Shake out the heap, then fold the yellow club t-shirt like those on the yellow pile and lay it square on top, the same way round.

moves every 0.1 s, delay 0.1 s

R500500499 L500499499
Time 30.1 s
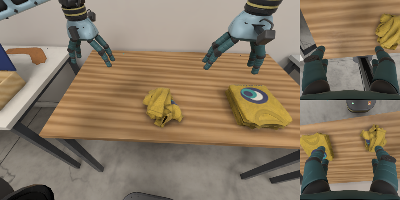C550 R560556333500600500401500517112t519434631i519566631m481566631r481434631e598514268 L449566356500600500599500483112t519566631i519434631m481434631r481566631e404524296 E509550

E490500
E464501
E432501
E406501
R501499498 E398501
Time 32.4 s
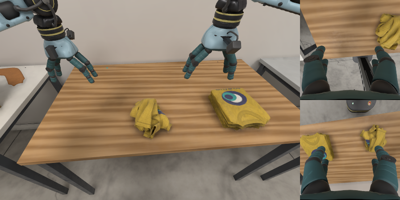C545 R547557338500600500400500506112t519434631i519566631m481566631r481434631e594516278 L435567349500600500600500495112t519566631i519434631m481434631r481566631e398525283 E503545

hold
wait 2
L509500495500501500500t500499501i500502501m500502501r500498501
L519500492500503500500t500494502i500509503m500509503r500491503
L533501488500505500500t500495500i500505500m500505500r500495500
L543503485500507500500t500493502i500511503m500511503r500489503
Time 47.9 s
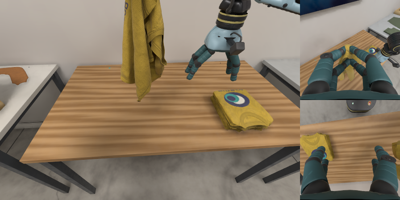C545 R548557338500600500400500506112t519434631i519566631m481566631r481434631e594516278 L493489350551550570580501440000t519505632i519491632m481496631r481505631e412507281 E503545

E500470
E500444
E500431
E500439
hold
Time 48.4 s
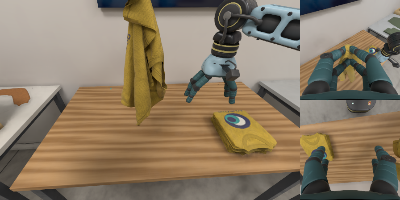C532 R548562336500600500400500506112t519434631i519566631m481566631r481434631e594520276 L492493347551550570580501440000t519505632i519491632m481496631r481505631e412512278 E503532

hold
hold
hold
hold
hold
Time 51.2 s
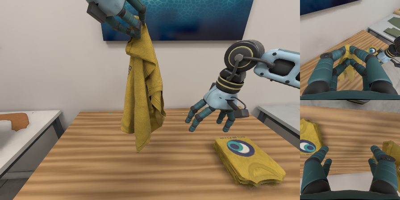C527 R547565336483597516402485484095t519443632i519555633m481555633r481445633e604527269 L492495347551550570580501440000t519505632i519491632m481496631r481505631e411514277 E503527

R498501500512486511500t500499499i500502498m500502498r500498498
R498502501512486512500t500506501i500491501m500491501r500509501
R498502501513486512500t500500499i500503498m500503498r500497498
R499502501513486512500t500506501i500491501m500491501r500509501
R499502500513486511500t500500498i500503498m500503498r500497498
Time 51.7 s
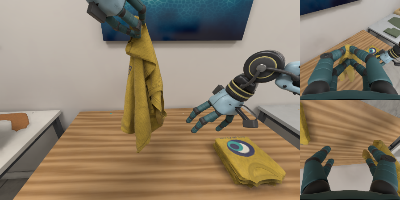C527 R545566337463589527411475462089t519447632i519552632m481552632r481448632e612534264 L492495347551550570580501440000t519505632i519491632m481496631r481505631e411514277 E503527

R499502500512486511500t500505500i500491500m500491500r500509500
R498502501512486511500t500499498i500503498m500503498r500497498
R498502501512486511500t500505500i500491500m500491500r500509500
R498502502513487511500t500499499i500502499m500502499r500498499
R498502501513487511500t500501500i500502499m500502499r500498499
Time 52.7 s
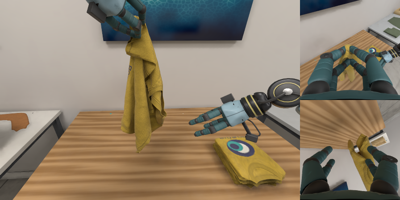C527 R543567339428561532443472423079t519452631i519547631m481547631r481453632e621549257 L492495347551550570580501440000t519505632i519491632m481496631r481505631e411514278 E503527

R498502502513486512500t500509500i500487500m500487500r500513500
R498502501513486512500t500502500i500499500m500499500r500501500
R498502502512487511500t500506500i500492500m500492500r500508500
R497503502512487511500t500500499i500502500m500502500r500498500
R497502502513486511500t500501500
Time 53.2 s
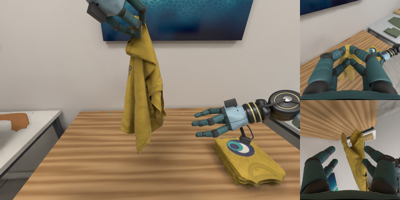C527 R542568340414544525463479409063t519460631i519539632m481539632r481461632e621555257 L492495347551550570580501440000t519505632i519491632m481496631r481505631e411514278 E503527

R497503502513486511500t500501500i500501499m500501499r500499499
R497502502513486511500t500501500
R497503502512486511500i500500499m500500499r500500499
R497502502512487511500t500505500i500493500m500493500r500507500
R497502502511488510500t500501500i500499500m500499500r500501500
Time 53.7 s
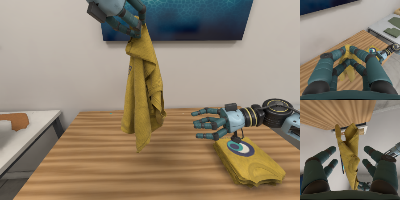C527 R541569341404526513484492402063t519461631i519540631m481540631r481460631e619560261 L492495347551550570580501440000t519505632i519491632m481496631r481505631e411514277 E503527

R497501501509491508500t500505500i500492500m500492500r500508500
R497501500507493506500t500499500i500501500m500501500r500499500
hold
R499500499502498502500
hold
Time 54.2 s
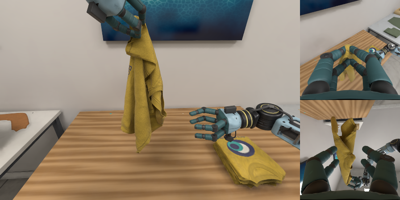C527 R540569342402518506494500400059t519462631i519537631m481537631r481463631e617563265 L492495347551550570580501440000t519505632i519491632m481496631r481505631e411514277 E503527

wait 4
R499499498
R498499498
hold
hold
hold
R498500499500500501500e499497502 L499500498500498499500
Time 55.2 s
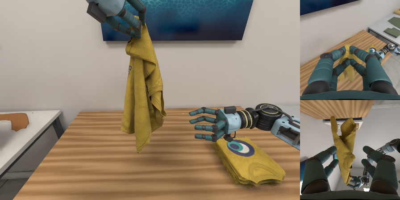C527 R540569342402517506494500400060t519462631i519538631m481538631r481462631e617563265 L492495347551550570580501440000t519505632i519491632m481496631r481505631e411514277 E503527

R497501499 L499500497500496499500
R495502499501501503500 L499499496500494500500
R494504500501502504500 L499499496500492500500
R493504500501503506500 L499499495500490500500
R492505501501503506500 L499499494500488500500
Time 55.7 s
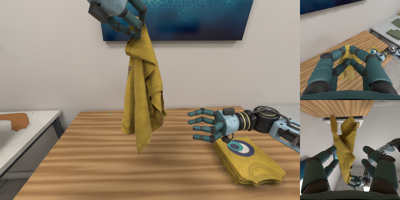C527 R539570342401513508492501400060t519462631i519538631m481538631r481462631e617564265 L492496346545550574585500447000t519505632i519491632m481496631r481505631e412513276 E503527

R491506501501503506500 L499499494500487500500
R490506501501503507500 L499499493500487500500
R490506501502503507500 L499500494500487500500
R490506501502503507500 L499499494500487500500
R490506501501504507500 L500500494500487500500
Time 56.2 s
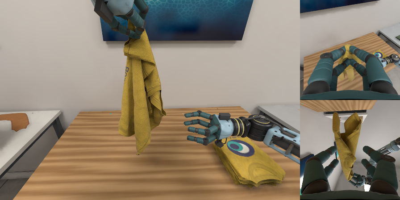C527 R535573343401503512488502401060t519462631i519538631m481538631r481462631e617568264 L492496344532550580593500463000t519505632i519491632m481496631r481505631e415509274 E503527

R490506501501504507500 L500499494500487500500e512489492
R490506501501503507500 L500499493501487500500
R490506501501503506500 L499499493500487500500
R490506501501503506500 L499499494500487500500
R490506501501503506500 L499499494500487500500
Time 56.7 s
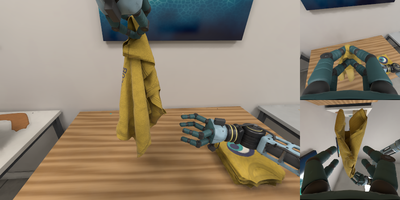C527 R531575344402494516484502401060t519462631i519538631m481538631r481462631e616572265 L492496342517550585598500481000t519505632i519491633m481496631r481505631e420504271 E503527

R490506501502503507500 L499500494500487500500
R490506501502503507500 L499500494500487500500
R490506501501504507500 L499500494500487501500
R490506501501504507500 L499499494500487501500
R490506501501504507500 L499499494501487500500
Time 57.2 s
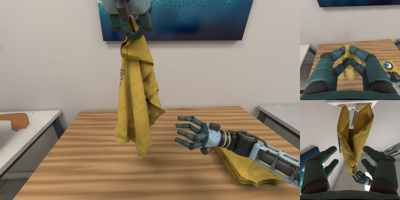C527 R528578345403484521479502402060t519462631i519538631m481538631r481462631e614577265 L491496341501551586600501499000t519504632i519490633m481496631r481505631e426501269 E503527

R490506501501503507500 L499499494501487500500
R490506501501503507500 L499499494500487500500
R490507501501503506500 L499499495500487500500
R490506501502503507500 L499500495500487500500
R490506501502503507500 L499499495500487500500
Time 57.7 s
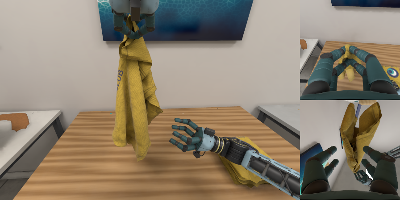C527 R524580346406475524475501403060t519462631i519538631m481538631r481462631e611583266 L491496339485551585599500517000t519504632i519490633m481496631r481505631e433499267 E503527

R490506501501503507500 L499499494500487500500
R490506501501503506500 L499499494500487500500
R490506501501503506500 L499500494501487500500
R491505501501503506500 L499500495501488500500
R492504500501503505500 L499500496501491500500
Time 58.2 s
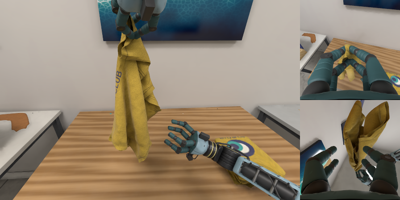C527 R520583347410466527471500404060t519462631i519538631m481538631r481462631e607589266 L491496337470550581594500534000t519504632i519490633m481496631r481505631e441498266 E503527

R493503500 L499499496500493500500
R495501499501501502500
R497500499
hold
hold
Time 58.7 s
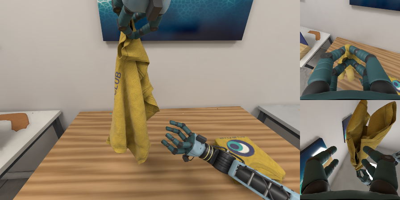C527 R519583347412463528469500405060t519462631i519538631m481538631r481462631e606591266 L491496336465551579592500540000t519504632i519490633m481496631r481505631e444498266 E503527

hold
hold
L498499499
L497499499
hold
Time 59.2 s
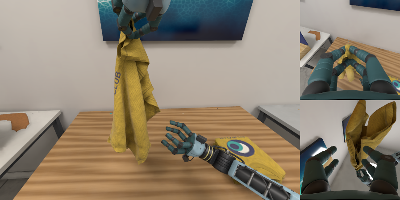C527 R519583347412463528469500405060t519462631i519538631m481538631r481462631e606591266 L490495337465551579592500540000t519504632i519490633m481496631r481505631e444498266 E503527

hold
L498499498
hold
hold
hold
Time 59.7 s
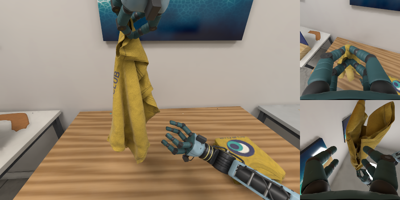C527 R519583347412463528469500405060t519462631i519538631m481538631r481462631e606591266 L490495336465551579592500540000t519504632i519490633m481496631r481505631e444498266 E503527

hold
hold
hold
Li500542468
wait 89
R496498499500501501500t500501500i500499500m500499500r500501500
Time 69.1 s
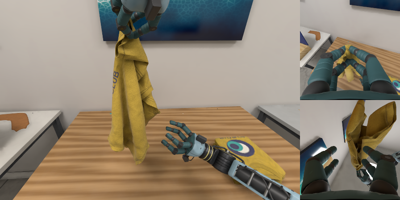C527 R519583347412463528469500405060t519462631i519538631m481538631r481462631e606591266 L490495336465551579592500540000t518504631i519490633m481496631r481505631e444498266 E503527

R493496499501502502500
R488493499501504503500t500506499i500491499m500491499r500509499
R484490498502505505500t500505500i500495500m500495500r500504500
R479488498502506506500t500509499i500487498m500487498r500513498
R477487499502507507500t500503501i500498501m500498501r500502501
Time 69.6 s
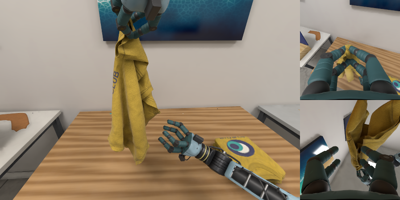C527 R514581347415458532464500407048t519468631i519532631m481532631r481468631e603595266 L490495336465551579592500540000t518504631i519490633m481496631r481505631e444498266 E503527

R475486499503507507500t500506500i500491499m500491499r500509499
R475486500503507506500t500499501i500503501m500503501r500497501e481516504
R475485502502505505500
R475484504
R476485507
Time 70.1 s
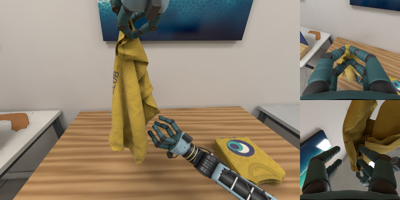C527 R505575348422450537457500410044t519469631i519530631m481530631r481470631e596600268 L490495336465551579592500540000t518504631i519490633m481496631r481505631e444498266 E503527

R478486508r500499500
R482489508
R486492507
R491494504
hold
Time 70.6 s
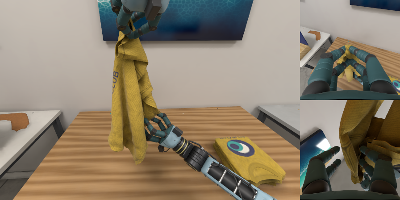C527 R498571352422450537457500410045t519469631i519531631m481531631r481469631e591600273 L490495336465551579592500540000t518504631i519490633m481496631r481505631e444498266 E503527

hold
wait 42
Rt500505500i500495500m500495500r500505500
hold
Rt500506500i500495500m500495500r500505500
Rt500506500i500495500m500495500r500505500
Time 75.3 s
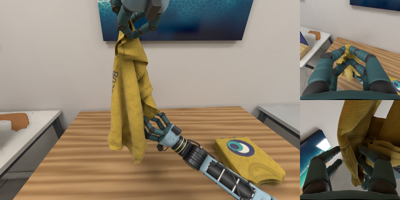C527 R498570352422450537457500410037t519474631i519527631m481527631r481473631e591600273 L490495336465551579592500540000t518504631i519490633m481496631r481505631e444498266 E503527

Rt500506500i500495500m500495500r500505500
Rt500506500i500495500m500495500r500505500
Rt500506500i500495500m500495500r500505500
Rt500506500i500495500m500495500r500505500
Rt500506500i500495500m500495500r500505500
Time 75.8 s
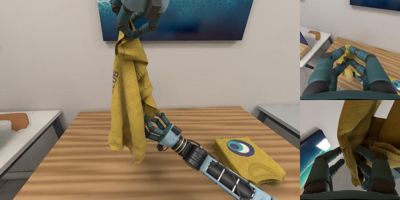C527 R498571352422450537457500410021t519483631i519520631m481520631r481479631e590600273 L490495336465551579592500540000t518504631i519490633m481496631r481505631e444498266 E503527

Rt500506500i500495500m500495500r500505500
Rt500506500i500495500m500495500r500505500
Rt500506500i500495500m500495500r500505500
Rt500506500i500495500m500495500r500505500
Rt500506500i500495500m500495500r500505500
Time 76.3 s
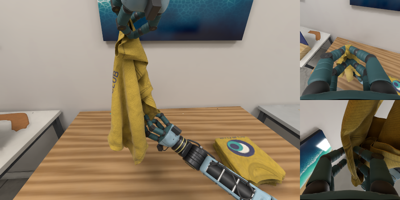C527 R498570352422450537457500410006t519491631i519514631m481514631r481486631e590600273 L490495336465551579592500540000t518504631i519490633m481496631r481505631e444498266 E503527

Rt500506500i500495500m500495500r500505500
Rt500506500i500495500m500495500r500505500
Rt500506499i500494500m500495500r500505500
Rt500505499i500493499m500495500r500505500
Rt500503499i500497499m500494500r500505500
Rt500504498m500494499r500507499
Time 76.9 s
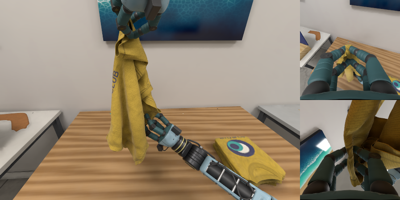C527 R498571352422450537457500410000t519495633i519512633m481508632r481491632e591600273 L490495336465551579592500540000t518504631i519490633m481496631r481505631e444498266 E503527

Rm500492499r500508499
Rt500508496i500490496m500491496r500509496
Rt500517491i500475487m500476486r500524486
Rt500526483i500462475m500464473r500536473
Rt500529479i500458469m500460467r500541467
Rt500529480m500460468r500540468
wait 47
R503497498499499497500 L495501499499499499500
R506494497497499495500 L490502500497497498500
R511489495495498491500 L482503502494495496500
R515486494494498489500 L477505503492493494500
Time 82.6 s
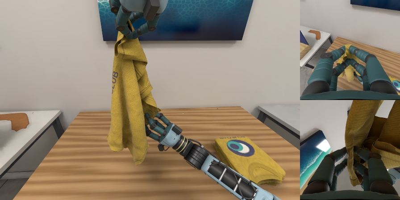C527 R499570352420453538458499409000t519496632i519511632m481507633r481492633e594597273 L488496337465552578591500541000t519504631i519490633m481496631r481505631e443498266 E503527

R518483493492497486500 L471506504490492493500
R519480493491497484500 L468508505488491492500
R520479493491497483500 L467508505487490491500
R520478493491497482500 L467509505487490491500
R520478493490497482500 L468509504487490491500
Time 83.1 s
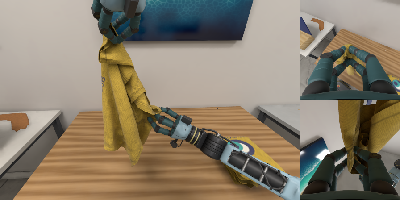C527 R506563349411475539461497408000t519496632i519511632m481507633r481492633e608577272 L477499339463567564585498552000t519504631i519490633m481496631r481505631e439500270 E503527

R519477494490497482500 L469510504488490491500
R518477494490496482500 L471511503487489491500e499504506
R517476494490496482500 L473511503487489491500e502503504
R515475495490497482500 L475510503487489491500e506503504
R513475495490497482500 L477510502488490491500e507502503
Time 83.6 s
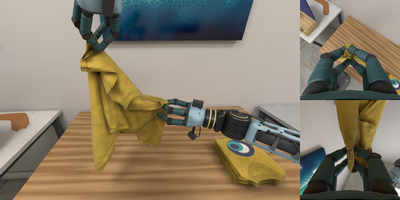C527 R513555347406502535465494407000t519497632i519511632m481507633r481492633e614550268 L465504341464582545577498564000t519504631i519490633m481496631r481505631e438502272 E503527

R510475495491498481500 L479511502488490491500e509502502
R508475494493499481500 L480512501489490490500e509501502
R507474494497501480500 L482511500490490488500e506501502
R506474494501502480500 L483511500491490487500e502502503
R505473494504503480500 L484512500492490486500e498503505
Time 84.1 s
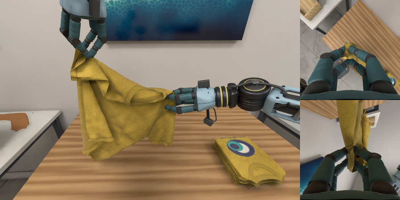C527 R517546345410529532464494407000t519497632i519511632m481507632r481492633e610530264 L458509341472593526567499575000t519503631i519490633m481496631r481505631e440502273 E503527

R504473494505503480500 L484513500492490486500e496504506
R503473494505503480500 L484514500492490486500e495505506
R503473494505503480500e482470489 L484514500492490486500e494505506
R503473494506503480500e483475491 L485515500492491486500e493505506
R503472493506504480500e484479493 L486515500492491486500e490505506
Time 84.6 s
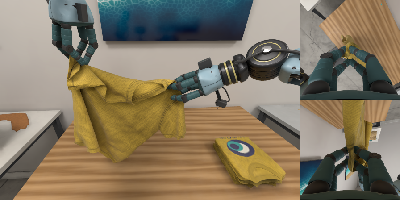C527 R520536343422550538461510408000t519497632i519511632m481507632r481492633e604517258 L452515342488599512555496583000t519503631i519490633m481496631r481505631e438503275 E503527

R503472494506504480500e483480495 L487516499492490486500e487506507
R502473494505504480500e481482497 L488516499492490486500
R501473494505503480500e480483499 L489517499492490486500
R500474494505503480500e479485501 L490517500492490486500
R499474495506503481500e479486502 L492517500492490486500
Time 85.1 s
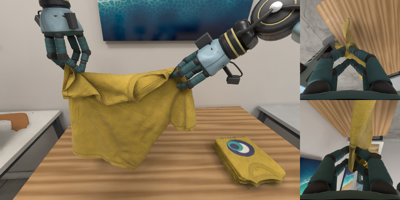C527 R521526341441567546463527411000t519496632i519511632m481507632r481492633e597509257 L448521342507600500543497590000t519503631i519490633m481496631r481505631e431505277 E503527

R499476495506503481500e478487503 L494518499492491486500e477512507
R499477495505503481500e476486503 L496519499493491485500e471512505
R498477495504502482500e473485501 L498519498494491484500e466513502
R497478495503501482500 L500520498495491483500e463514499
R497479495503500483500 L502520498496491482500e461516497
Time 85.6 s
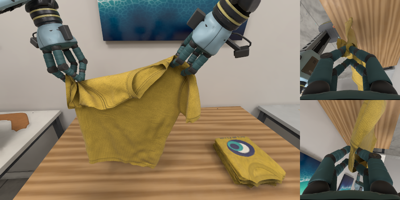C527 R521517340461576552469542415000t519496632i519511632m481507632r481492633e587503257 L446529342528596492530499595000t519503631i519490633m481496631r481505631e420510277 E503527

R496479495503500483500 L505522498497491482500e460519496
R496480496503500483500 L508522498497491482500e461522495
R495480496503500483500 L510523498497491482500e462525495
R494481496502500483500 L512523497497491481500e463527495
R493481496502500484500 L514524497497491481500
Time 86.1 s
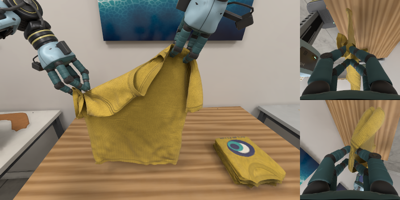C527 R520509339480582554480551416000t519496632i519511632m481507632r481492633e574499257 L450538342552585492517498598000t519503631i519490633m481496631r481505631e404518275 E503527

R492482496502500484500 L516524497497491481500
R492483496503500485500 L517523497498492483500
R493485497503500486500 L517522497498493484500
R495488497502500488500 L515519497498494487500
R496491497501500491500 L512514498498495490500
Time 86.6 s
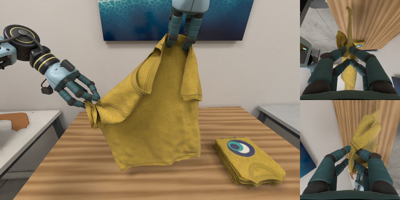C527 R517502338498582557492556418000t519496632i519511632m481506632r481492633e561497258 L456547341571570496506499600000t519503631i519490633m481496631r481505631e393527272 E503527

R498494498501500494500 L508509498499497494500
hold
hold
hold
hold
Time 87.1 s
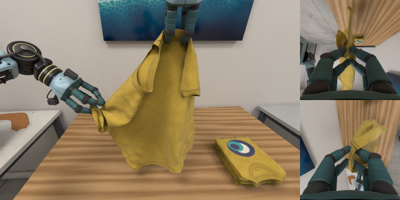C527 R516500338504582557496557418000t519496632i519511632m481506632r481492633e557498259 L459550341576565498502500600000t519503631i519490633m481496631r481505631e392529271 E503527

hold
hold
hold
R503500498 L503500499
R504500498
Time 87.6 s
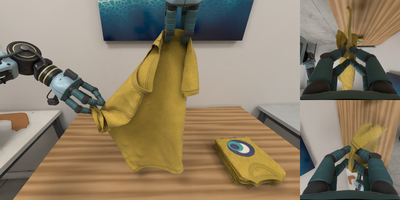C527 R516500338504582557496557418000t519496632i519511632m481506632r481492633e557498259 L459550341576565498502500600000t519503631i519490633m481496631r481505631e392529271 E503527

hold
L502499499
hold
hold
hold
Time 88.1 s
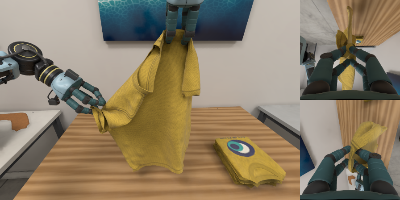C527 R517500338504582557496557418000t519496632i519511632m481506632r481492633e558497259 L459551341576565498502500600000t519503631i519490633m481496631r481505631e392529272 E503527

Li500542468
Lt500482488i500533477m500528479r500472479
Lt500505498i500507493m500502495r500498495
Lt500525500i500482498m500476499r500523499
Lt500526501i500476498m500472500r500527500
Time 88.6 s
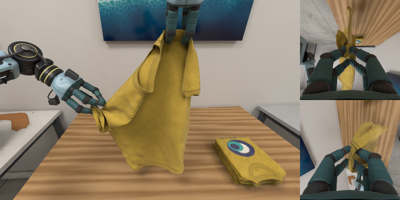C527 R517500338504582557496557418000t519496632i519511632m481506632r481492633e558497259 L459551341576565498502500600000t519505630i519490631m481495630r481506630e392529272 E503527

Lt500530500i500473500
Lt500514500i500485500
Lt500505500i500495500
Lm500497500r500503500
L502500498501499498500
